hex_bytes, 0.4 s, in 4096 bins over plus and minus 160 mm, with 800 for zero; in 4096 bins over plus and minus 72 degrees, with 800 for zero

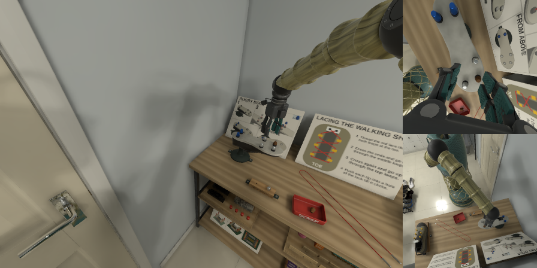R 349 432 671, 1 100 1, 96 -1 29, 50. Camera 671, 0 56 83, 100 0 0

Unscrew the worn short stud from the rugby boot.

6D69498B87FB7F68658DD
